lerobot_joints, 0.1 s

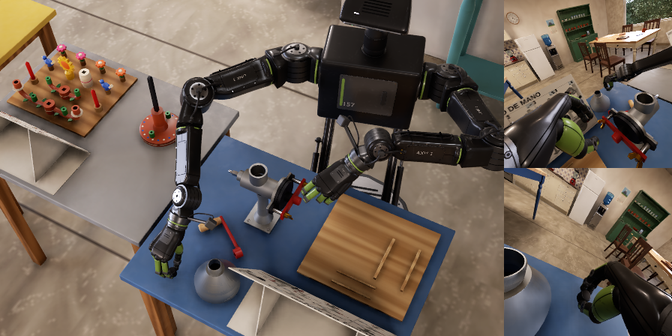R joints 97 54 -123 70 -124 30 -107, 650 -454 839, 22 3 -98, 89 -41 19, 15, tips 15 30 124, 25 59 125, 8 60 125, -10 43 56, -22 42 51. L joints 106 25 -87 102 86 -51 58, 459 -91 1074, -12 -38 -92, -83 55 -12, 34, tips 15 -22 124, 24 -71 125, 6 -71 125, -10 -40 66, -21 -39 60. Torso joints 358. Base. Camera 1445 28 2475, -58 -17 -80, -23 97 -3
{"right_j1.pos": 96.5, "right_j2.pos": 54.2, "right_j3.pos": -123.0, "right_j4.pos": 70.5, "right_j5.pos": -123.9, "right_j6.pos": 29.8, "right_j7.pos": -106.8, "right_grip.pos": 15, "right_thumb_x.pos": 15.1, "right_thumb_y.pos": 29.5, "right_thumb_z.pos": 124.1, "right_index_x.pos": 24.7, "right_index_y.pos": 59.1, "right_index_z.pos": 124.8, "right_middle_x.pos": 8.2, "right_middle_y.pos": 59.6, "right_middle_z.pos": 125.4, "right_ring_x.pos": -10.1, "right_ring_y.pos": 43.1, "right_ring_z.pos": 55.7, "right_little_x.pos": -21.9, "right_little_y.pos": 42.0, "right_little_z.pos": 50.8, "left_j1.pos": 105.9, "left_j2.pos": 25.0, "left_j3.pos": -87.1, "left_j4.pos": 102.4, "left_j5.pos": 85.9, "left_j6.pos": -50.9, "left_j7.pos": 57.6, "left_grip.pos": 35, "left_thumb_x.pos": 14.8, "left_thumb_y.pos": -22.5, "left_thumb_z.pos": 124.0, "left_index_x.pos": 23.6, "left_index_y.pos": -71.1, "left_index_z.pos": 125.0, "left_middle_x.pos": 6.4, "left_middle_y.pos": -71.0, "left_middle_z.pos": 125.1, "left_ring_x.pos": -9.8, "left_ring_y.pos": -40.2, "left_ring_z.pos": 65.7, "left_little_x.pos": -21.4, "left_little_y.pos": -39.5, "left_little_z.pos": 59.6, "t1.pos": 358.1, "forward.pos": 0.0, "left.pos": 0.0, "turn_left.pos": 0.0}

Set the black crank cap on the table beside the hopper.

{"right_j1.pos": 93.0, "right_j2.pos": 49.4, "right_j3.pos": -121.4, "right_j4.pos": 64.0, "right_j5.pos": -121.6, "right_j6.pos": 32.9, "right_j7.pos": -109.6, "right_grip.pos": 0, "right_thumb_x.pos": 19.1, "right_thumb_y.pos": 58.5, "right_thumb_z.pos": 113.1, "right_index_x.pos": 21.2, "right_index_y.pos": 44.4, "right_index_z.pos": 118.8, "right_middle_x.pos": 5.5, "right_middle_y.pos": 44.4, "right_middle_z.pos": 117.3, "right_ring_x.pos": -10.4, "right_ring_y.pos": 42.5, "right_ring_z.pos": 55.8, "right_little_x.pos": -21.4, "right_little_y.pos": 41.6, "right_little_z.pos": 51.2, "left_j1.pos": 106.1, "left_j2.pos": 24.9, "left_j3.pos": -87.0, "left_j4.pos": 102.6, "left_j5.pos": 85.9, "left_j6.pos": -51.0, "left_j7.pos": 57.8, "left_grip.pos": 35, "left_thumb_x.pos": 14.9, "left_thumb_y.pos": -22.9, "left_thumb_z.pos": 123.8, "left_index_x.pos": 23.6, "left_index_y.pos": -71.2, "left_index_z.pos": 125.0, "left_middle_x.pos": 6.4, "left_middle_y.pos": -70.9, "left_middle_z.pos": 125.1, "left_ring_x.pos": -9.8, "left_ring_y.pos": -40.2, "left_ring_z.pos": 65.8, "left_little_x.pos": -21.0, "left_little_y.pos": -39.5, "left_little_z.pos": 59.3, "t1.pos": 357.7, "forward.pos": 0.0, "left.pos": 0.0, "turn_left.pos": 0.0}
